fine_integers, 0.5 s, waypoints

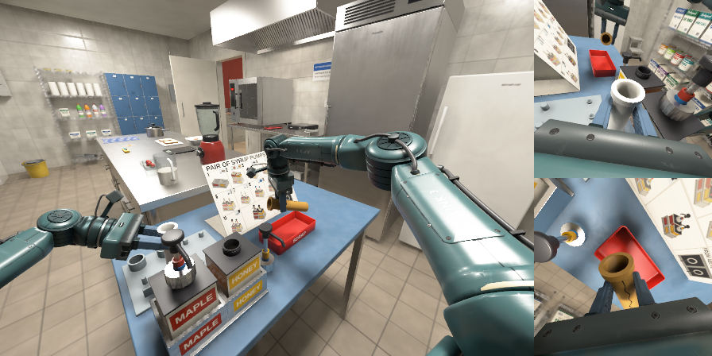R 605 -344 163, 6 -13 -99, 98 -19 8, 34. L 569 -3 173, -15 -91 -37, -99 16 0, 33. Base. Camera 112 -42 495, 83 -42 -38, -45 -89 0
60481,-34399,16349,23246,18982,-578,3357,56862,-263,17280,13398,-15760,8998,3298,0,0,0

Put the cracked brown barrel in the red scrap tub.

62481,-36620,9222,17546,22526,-2972,0,56877,-259,17320,13393,-15755,9000,37,1,15,0
